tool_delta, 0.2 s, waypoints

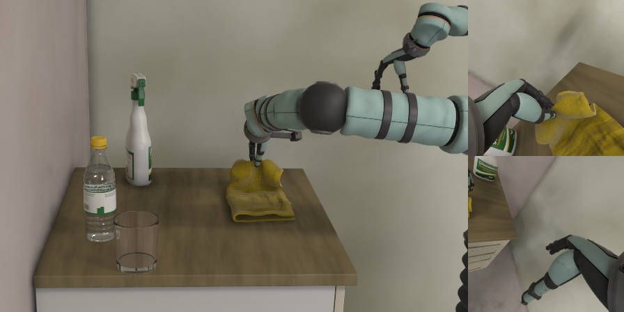R 394 382 1765, 0 100 0, -59 0 81, 81, tips 13 -10 103, 18 89 104, 3 90 105. L 72 538 1657, -3 97 26, 12 26 -96, 1, tips 12 -32 105, 18 -45 106, 4 -46 106. Camera 627, 1 30 95, 100 -3 0

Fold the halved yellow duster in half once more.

R500499499500500500500 L501562495500500500499t505466481i498523487m501514492
